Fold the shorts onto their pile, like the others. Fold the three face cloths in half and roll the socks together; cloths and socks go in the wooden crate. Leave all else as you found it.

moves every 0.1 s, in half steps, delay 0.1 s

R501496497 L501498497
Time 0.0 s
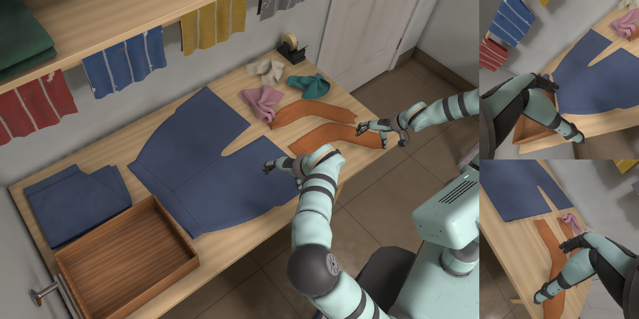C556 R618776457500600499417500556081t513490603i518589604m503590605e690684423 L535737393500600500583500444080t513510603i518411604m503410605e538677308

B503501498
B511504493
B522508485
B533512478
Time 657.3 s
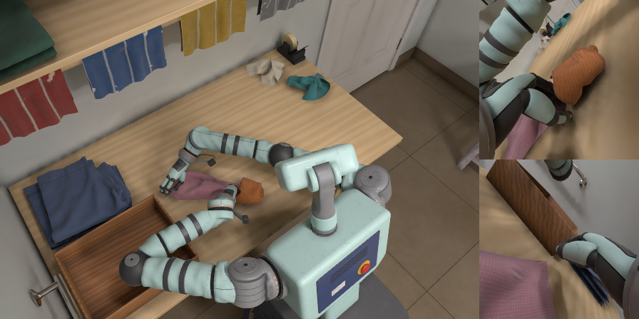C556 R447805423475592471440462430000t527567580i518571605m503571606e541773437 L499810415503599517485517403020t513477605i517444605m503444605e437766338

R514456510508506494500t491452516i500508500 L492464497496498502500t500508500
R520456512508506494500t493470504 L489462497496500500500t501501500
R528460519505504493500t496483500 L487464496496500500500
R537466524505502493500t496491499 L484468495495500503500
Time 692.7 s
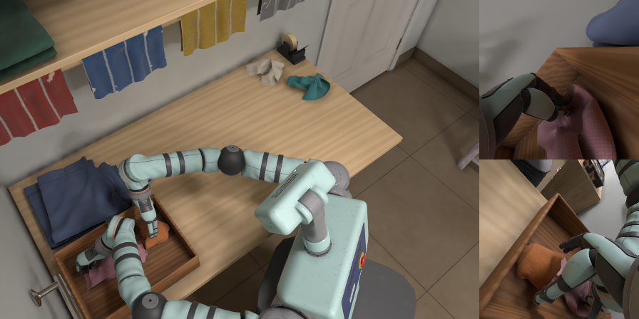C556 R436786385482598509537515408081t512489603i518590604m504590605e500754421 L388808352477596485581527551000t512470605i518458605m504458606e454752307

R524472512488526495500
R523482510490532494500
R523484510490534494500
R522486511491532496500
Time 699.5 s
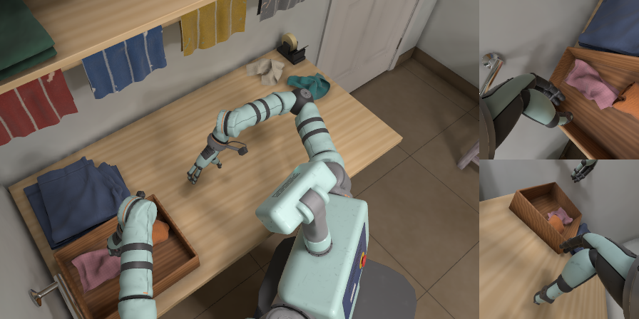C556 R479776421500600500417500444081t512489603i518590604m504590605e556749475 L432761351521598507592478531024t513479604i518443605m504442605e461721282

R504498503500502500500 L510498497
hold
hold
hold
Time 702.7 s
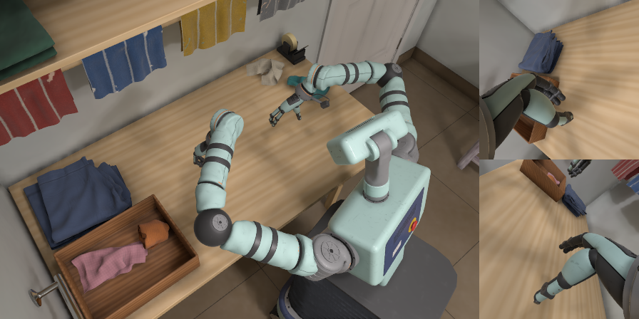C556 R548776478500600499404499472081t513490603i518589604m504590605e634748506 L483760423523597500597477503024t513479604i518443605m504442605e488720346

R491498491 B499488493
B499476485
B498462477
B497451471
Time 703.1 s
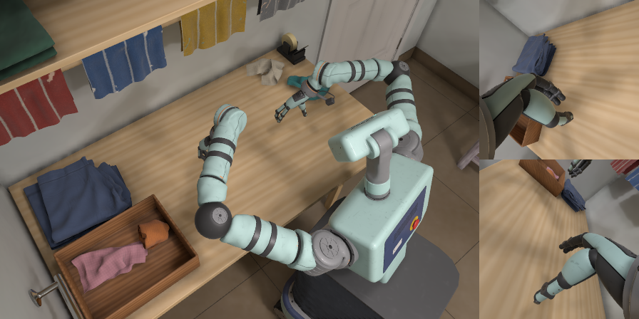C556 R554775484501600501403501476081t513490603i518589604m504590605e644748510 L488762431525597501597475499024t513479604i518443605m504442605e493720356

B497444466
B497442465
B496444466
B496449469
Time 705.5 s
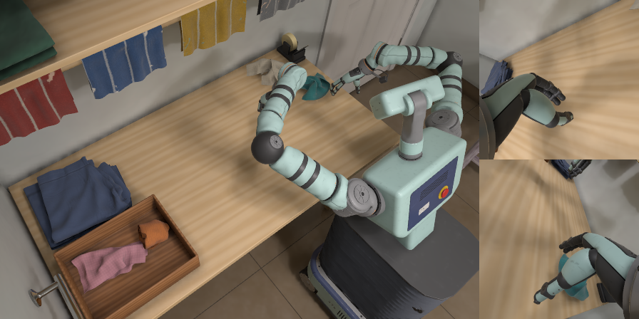C556 R608789524501600499400501493081t513490603i518589604m504590605e702759536 L534774485524597495595475482024t513479604i517443605m504442605e525725410

R505510493501500502500e493536513 L506508490501500502500e500522500
R503496494 L503494494e504506500
L503490496
hold
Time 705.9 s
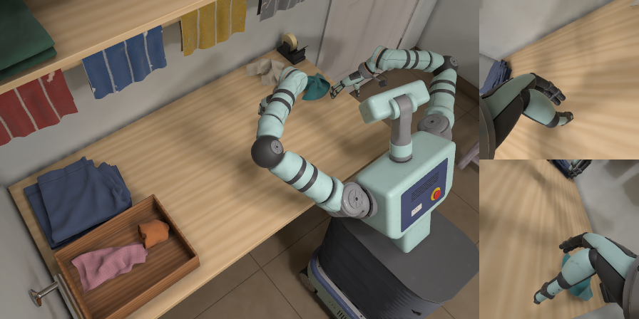C556 R609791523500600500400500493081t513490603i518589604m504590605e702766538 L534776484524597495595476482024t513479604i518443605m504442605e525729409

L502500495500500500500
L499502498
R499500503t500504501i500491501m500495500 L499502503500502500500t500505500i500495500m500495500
R497498508500498500500t500510501i500485501m500489500 L503498505501510502500
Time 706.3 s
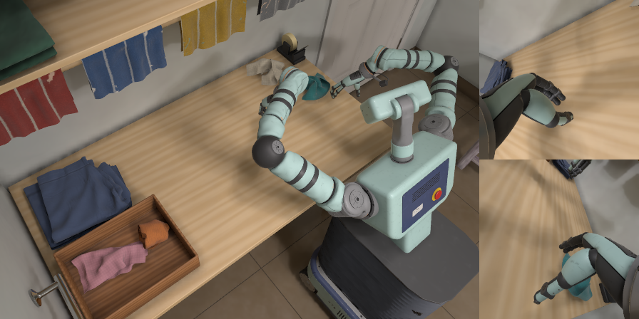C556 R609791523500600499400500493081t513490603i518588604m504590605e702765537 L534776484523597495595476482024t513479604i518442605m504442605e525728409

R496496513500496500500t500511501i500485501m500487500 L508496507504516503500
R494494514500494500500t500512500i500494500m500487500 L509498509504520503500
R495494516500494500500t500506500i500498500m500497500 L508500511501522502500
R494496519503494501500t500511500i500490500m500496500 L509500513501524502500
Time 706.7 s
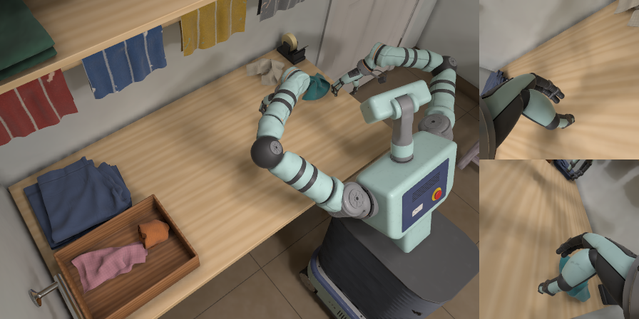C556 R608790526500600499401500490058t513503605i518574605m504575605e701766538 L536776486521598494593478469033t513483604i518438605m504437605e524730409

R492496520503492501500t500502500i500497500m500497500 L512500514504524503500
R491496523500492500500t500507500i500496500 L513500516504526503500
R491496523500494500500t500499500i500503500m500497500 L513500516504528503500
R491496523500492500500i500502500 L514502518505530504500
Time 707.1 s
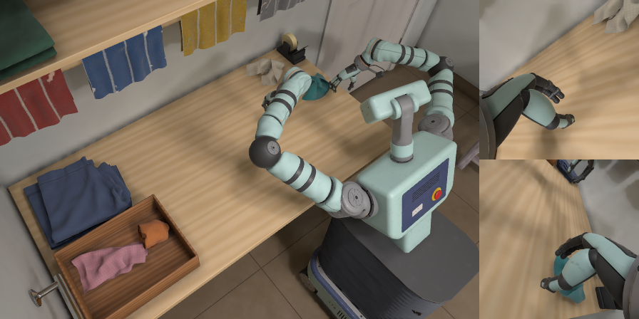C556 R606790532500600500401500484048t513510605i518569605m504572605e699768539 L538776490518598492585481451033t513483604i518438605m504437605e523732411

R491494525500492500500t500498500 L516502521505532504500
R491496525500492500500 L516502523504532503500
R491496525503490501500 L518504522504532503500
R489496526503490501500 L519504524505534504500
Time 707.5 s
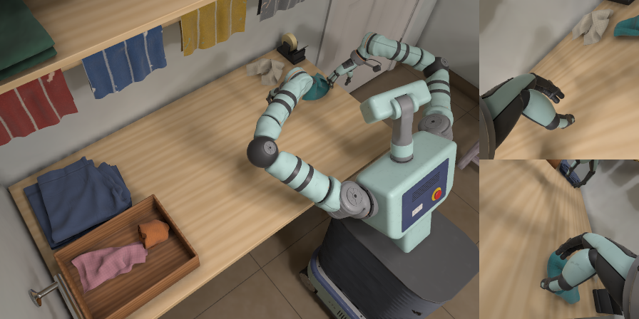C556 R604790538500600499403500477050t513508605i518570605m504571605e695770540 L541777495513599490571484431033t513483604i518438605m504437605e522735413

R489496526500492500500 L520504526505534504500
R490496528500492500500 L518504527505534504500
R489498526502490499500 L518506527505536504500
R489498526502490499500 L521506527504536503500
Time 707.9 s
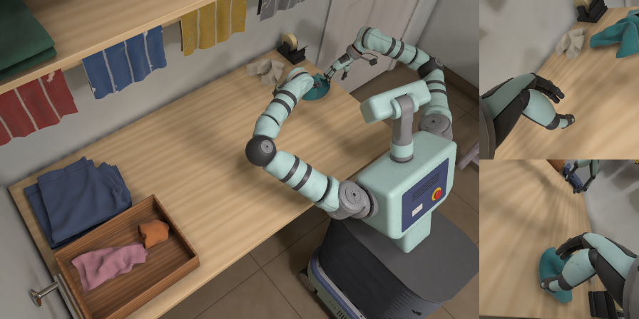C556 R601789544500600500404500470050t513508605i518570605m504571605e690771541 L545779501506599491551489414033t513483604i518438605m504437605e521740417

R489496526501490502500 L522506529505536502500
R489496526501490502500 L522506529505536502500
R488498524502490499500 L522508529504536500500
R488498524502490499500 L523510531504536498500
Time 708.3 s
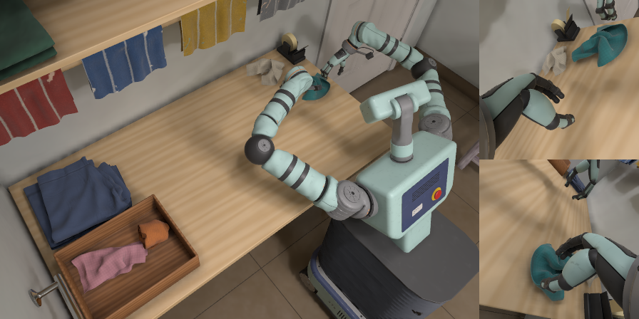C556 R599789551500600500407500463050t513508605i518570605m504571605e685772542 L550781508502600493525492403033t513483604i518438605m504437605e520745422

R488498524500490500500 L524512533504534498500
R489498522500490500500 L524512533504534500500
R489498522501490502500 L523512531504532500500
R489498522503490501500 L523512531504532500500
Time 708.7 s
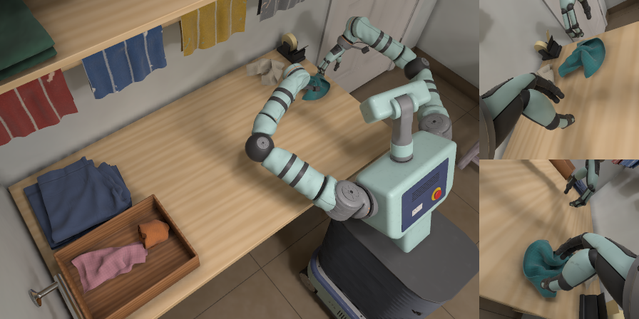C556 R596790557500600500411500455050t513508605i518570605m504571605e678772542 L555784516501600494498494400033t513483604i518438605m504437605e521751429

R490500519502492499500 L523512531504530500500
R491500518500492500500 L522512529504528498500
R491500518500492500500 L522512529504528498500
R490498516502492499500 L521514527504526500500
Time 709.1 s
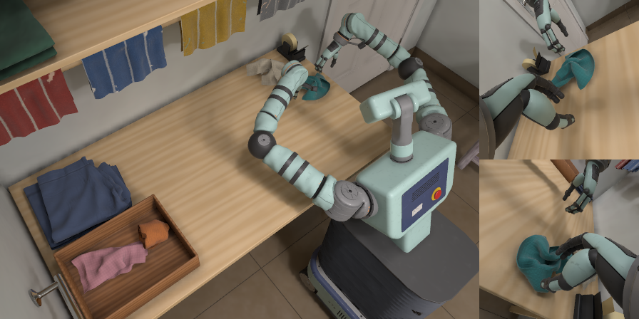C556 R593790562500600499414500449050t513508605i518570605m504571605e672772542 L560788524501600496475497403033t513483604i518438605m504437605e524757436

R491498514503492501500 L520512526504524500500
R492498511501494502500 L519510524503524501500
R494498510500494500500 L519510524503522501500
R494500510502494499500 L516510521502518499500
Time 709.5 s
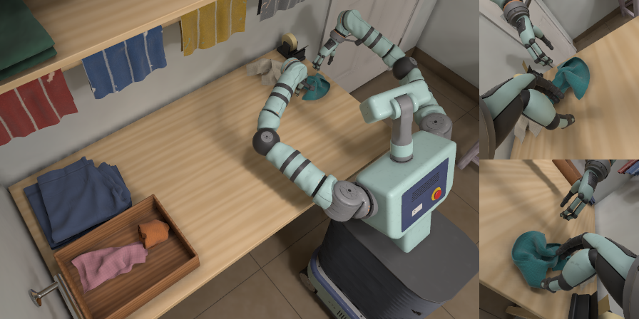C556 R591791566500600500417500444050t513508605i518570605m504571605e666771542 L565791530500600498457499410033t513483604i518438605m504437605e527762443

R495498507502496499500 L513506516502514499500
R498496501 L507502505502508499500
hold
hold
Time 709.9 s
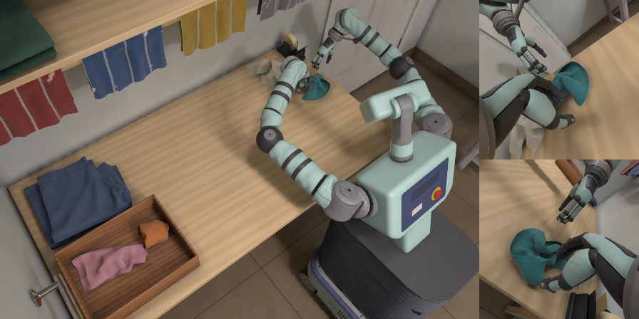C556 R590791567500600500418500442050t513508605i518570605m504571605e662770541 L567793533500600499449500414033t513483604i518438605m504437605e531765447

hold
R501498493504498495500t500504500i500495500m500496500 L500496500501502502500t500499500i500501500
R500498487509494491500m500495500 L504496503501506502500t500494499i500504499m500502499
R501498484513492486500t500504500i500495500 L505498502502510499500t500499500i500502500m500502500
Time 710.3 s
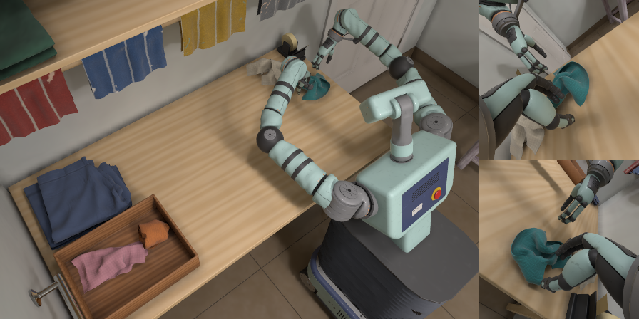C556 R591791567503600503419504441046t513510605i518568605m504569605e662770541 L567793534500600500448500415033t513483604i518438605m504437605e531765447

R500498482514492484500t500504500i500495500m500495500 L505500502502510499500t500495500i500503500m500502500
R500500482516490483500t500504500i500496500m500495500 L506500503500510500500t500502501i500499501
R500502482517490480500t500504500 L507500505500512500500i500499500
R501504481518490479500t500504499i500497500m500499500 L510500506500514500500
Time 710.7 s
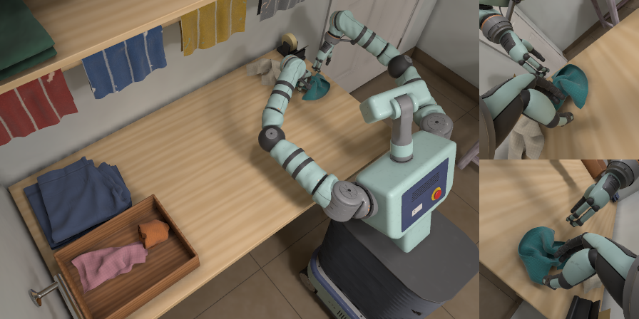C556 R591792564515598514425521437036t513514605i518563605m504563605e660768540 L568793535500600500441500419028t513480604i517440606m504440605e532766449

R502506483520488478500t501513497i500491498m500496499 L510502506501514502500t500501500
R502508486520488478500t500503500i500498500m500499500 L510502506503512501500
R500510487518490479500t500498500i500502500 L508504507502512499500
R502512490514492484500t499495501i500505501 L510506506500514500500
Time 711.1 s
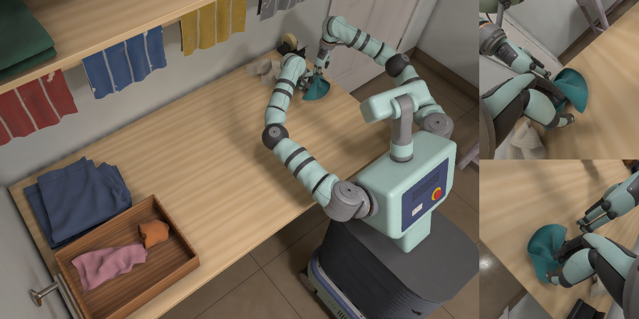C556 R591794562529591530436542435025t513521604i518558605m504560605e656766539 L570794537500600500433500426030t513482605i518439605m504440605e536768452

R504514491509494491500 L510506506500516500500
R505520493504498495500 L512508505500516500500
R504526495 L511510503500514500500
R504526498 L509510504503512501500
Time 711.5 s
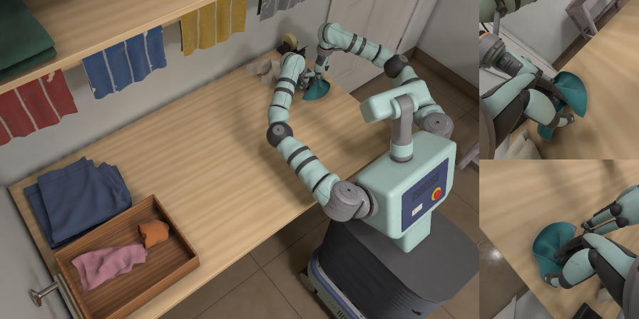C556 R592799561534587537441550436031t513518604i518561605m504561605e655767539 L572797539500600500425500434030t513482605i518439605m504440605e540770455

R503522496 L506508503503510501500
R503510496 L504502500500506500500
hold
R501496497
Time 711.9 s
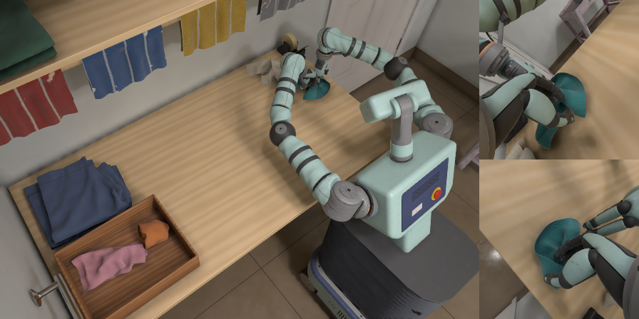C556 R593803561534587537441550436031t513517604i518562605m504561605e657770540 L573799540500600501421500439030t513482605i518439605m504440605e542771457

hold
R501498497
R504498500
R506500503
R506500508
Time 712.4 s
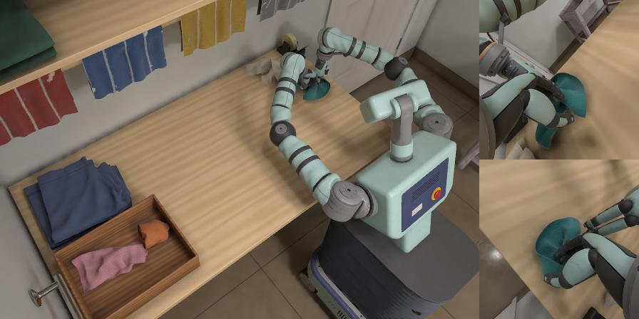C556 R593803561534587537441550436031t513517604i518562605m504561605e657770540 L573799540500600501421500439030t513482605i518439605m504440605e542771457

R506500508
R505498509502498499500
R502496508
R499496507
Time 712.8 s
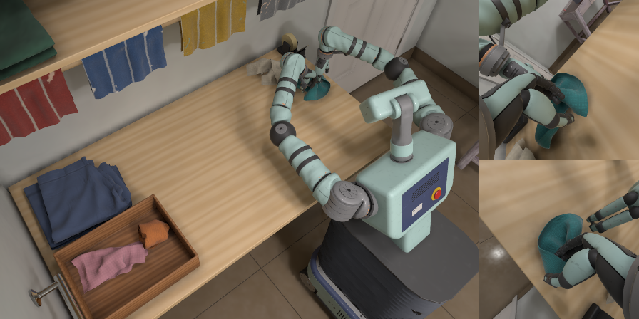C556 R594804564534586537442550436031t513517604i518562605m504561605e657771540 L573799540500600501421500439030t513482605i518439605m504440605e542771457

R499496507500500500500
R499496503
hold
hold
